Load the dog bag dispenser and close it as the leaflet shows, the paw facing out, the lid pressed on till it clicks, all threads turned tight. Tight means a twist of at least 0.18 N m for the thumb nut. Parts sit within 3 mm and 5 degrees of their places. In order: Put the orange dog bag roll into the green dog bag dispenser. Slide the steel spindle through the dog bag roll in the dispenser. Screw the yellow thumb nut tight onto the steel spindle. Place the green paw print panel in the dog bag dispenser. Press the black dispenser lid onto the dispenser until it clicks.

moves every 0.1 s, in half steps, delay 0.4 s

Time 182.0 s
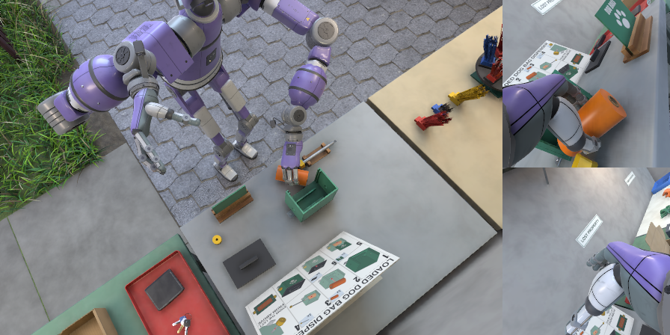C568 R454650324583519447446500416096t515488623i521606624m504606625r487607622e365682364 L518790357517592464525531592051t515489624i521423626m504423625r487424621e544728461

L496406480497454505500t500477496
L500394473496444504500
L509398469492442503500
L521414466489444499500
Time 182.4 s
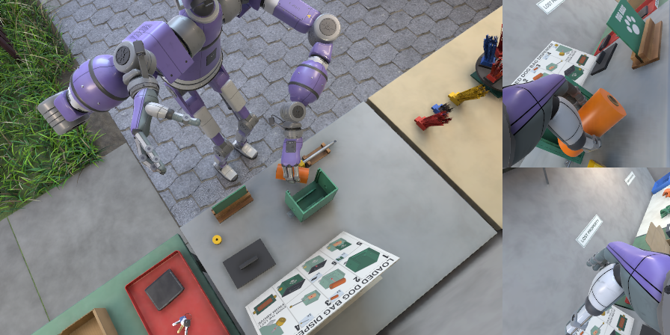C568 R454650324583519447446500416096t515488623i521606624m504606625r487607622e365682364 L518782357518592465519531593050t516488625i521423626m504423625r487426621e545725461

L532440462487450496500r501504499e470464443
L538466459487456491500e470442440
L537488458487462489500e464442442
L532502458489468490500e458462445
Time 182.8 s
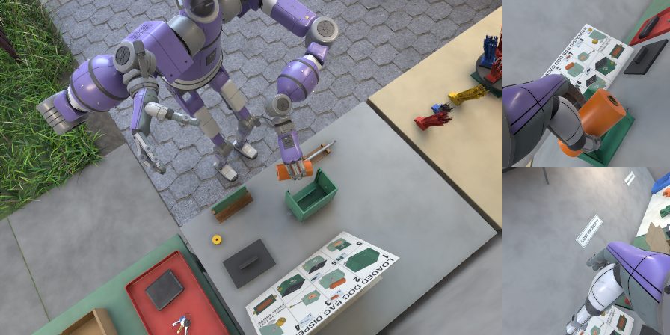C568 R454650324583519447446500416096t515488623i521606624m504606625r487607622e365682364 L519762352528591470482535592050t516489624i521424626m504424625r487426622e543722454

L525508463491472491500e456482454
L518510473492478494500e461498462
L510506485496484496500e470502476
L504504493e484502487
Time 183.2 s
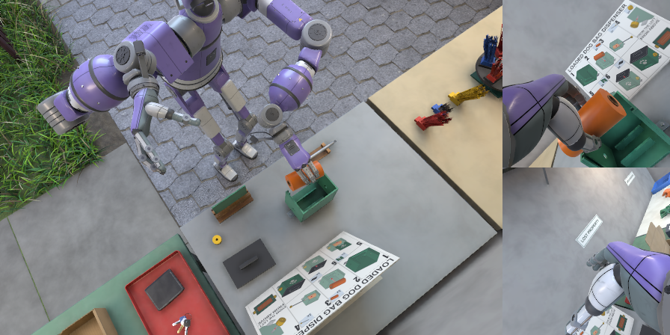C568 R454650324583519447446500416096t515488623i521606624m504606625r487607622e365682364 L527756343542587473458545579050t515489624i521424626m504424625r488426621e536713442

hold
hold
hold
L501520498t499476496r500503500e495504497
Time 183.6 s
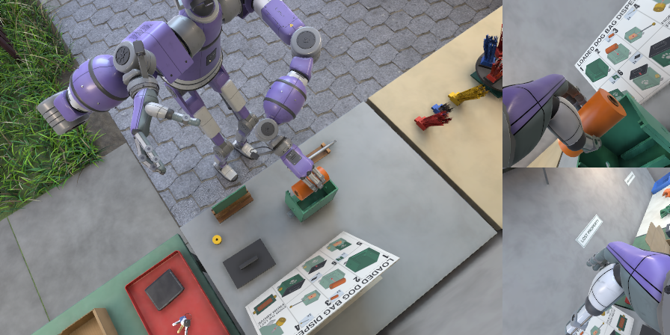C568 R454650324583519447446500416096t515488623i521606624m504606625r487607622e365682364 L531757338549584476449550570050t515489624i521424626m504424625r488426621e528711434

L502544496499502497500e488506492
L503564495500504496500e482510487
L503574495500504496500e477514484
L501574494499504497500e472518484
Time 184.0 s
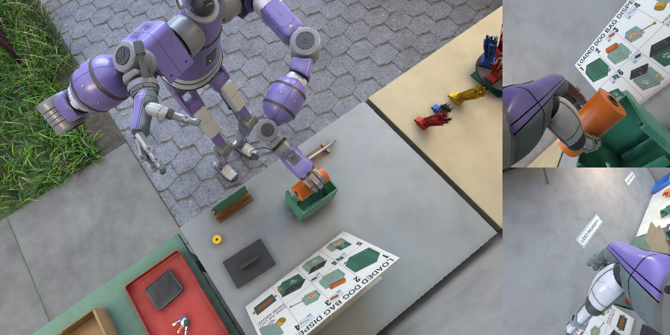C568 R454650324583519447446500416096t515488623i521606624m504606625r487607622e365682364 L531757338549584476449550570050t515489624i521424626m504424625r488426621e528711434

L501568494e470520485
L503556495501502498500e471520486
L503548495e474522489
L503536495e481518493
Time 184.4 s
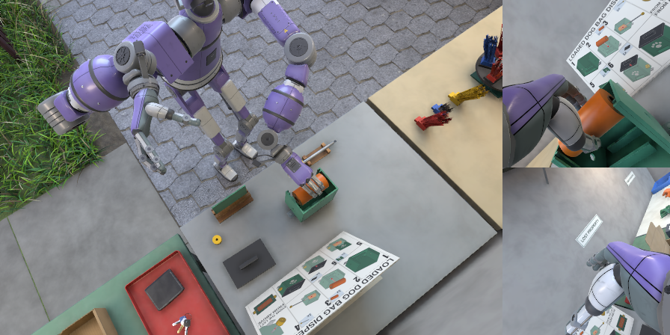C568 R454650324583519447446500416096t515488623i521606624m504606625r487607622e365682364 L532771337551582475452551571050t514489624i521424626m504424625r487426622e524713431

L504524497e487514496
L500514500e492508498
hold
hold
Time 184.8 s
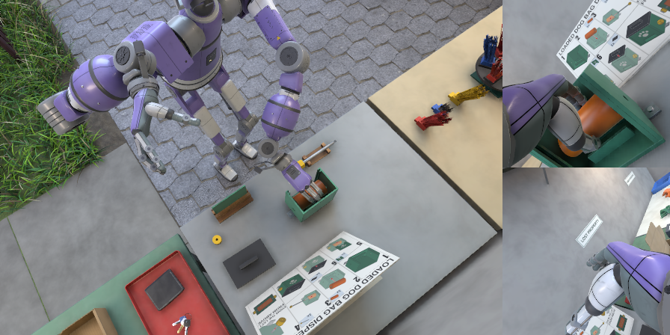C568 R454650324583519447446500416096t515488623i521606624m504606625r487607622e365682364 L532783336551582474453552572050t514489624i521424626m504424625r487426622e518718428

hold
hold
Rr500499500
Ri501500500m501500500r500480501
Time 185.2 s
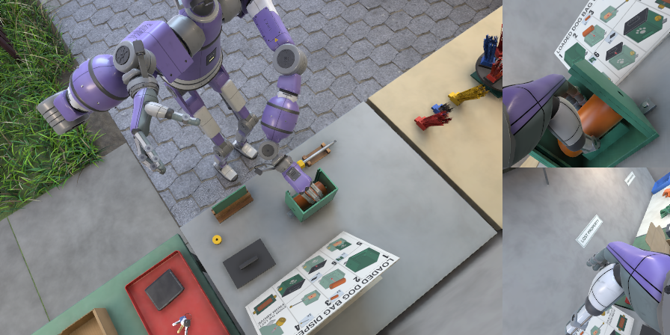C568 R454650324583519447446500416096t515488623i521606624m504606625r487607622e365682364 L532785336551582474453552572050t514489624i521424626m504424625r487426622e516719428

Ri502500500m502500500r501448487
Ri502500500r502438457
Rr502459447
hold
Rr501499487 Lt502476496i500514497r500504499
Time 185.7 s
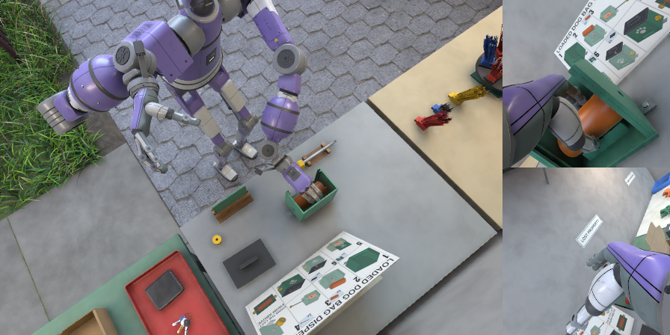C568 R454650324583519447446500416096t515488623i522605624m505606625r487593623e365682364 L532785336551582475453551572050t514489624i521424626m504424625r487426622e516719428

Rr500500495
Rt500503501i500494501m500497500 L501502498t501482498i500511498m500505499r500503499
Rt500508501i500489501m500492500 Lt500494500i500504500m500502500r500501500
Rt500512501i501486501m500488500 Lt499500500i500499500m500499500r500499500
